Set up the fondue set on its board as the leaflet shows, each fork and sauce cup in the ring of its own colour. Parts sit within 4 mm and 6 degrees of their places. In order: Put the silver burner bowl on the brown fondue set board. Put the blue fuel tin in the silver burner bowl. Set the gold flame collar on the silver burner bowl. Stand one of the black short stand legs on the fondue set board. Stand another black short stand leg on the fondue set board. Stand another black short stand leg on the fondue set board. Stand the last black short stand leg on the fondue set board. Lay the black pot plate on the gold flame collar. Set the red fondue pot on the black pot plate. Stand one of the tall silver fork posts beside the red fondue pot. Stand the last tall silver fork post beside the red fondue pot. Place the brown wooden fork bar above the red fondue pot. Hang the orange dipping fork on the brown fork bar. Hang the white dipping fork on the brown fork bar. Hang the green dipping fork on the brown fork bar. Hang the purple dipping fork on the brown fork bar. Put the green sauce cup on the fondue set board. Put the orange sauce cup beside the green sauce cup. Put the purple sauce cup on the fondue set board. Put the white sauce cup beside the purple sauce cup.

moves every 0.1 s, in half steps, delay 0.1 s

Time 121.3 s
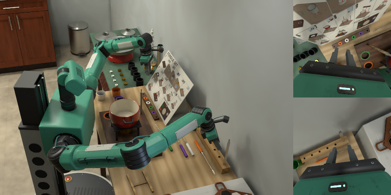C535 R598781550548588502503500400036e499737491 L513771696513599496471500404026e438758748

R499484494
hold
R498498499
hold
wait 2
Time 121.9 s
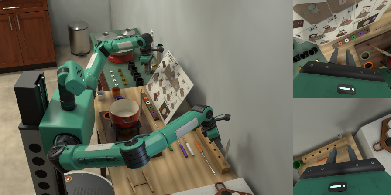C535 R598778549549587501503500400036e498736491 L513771696513599496471500404026e438758748

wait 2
R497498501
hold
R498498499
hold
R499498497
R507502497
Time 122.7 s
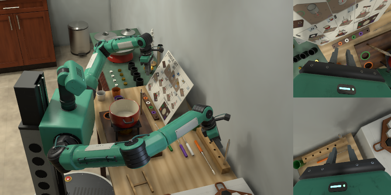C535 R599778549549587501503500400036e498736492 L513771696513599496471500404026e438758748

R517508499
R531516500
R540520499
R537518497500502500500
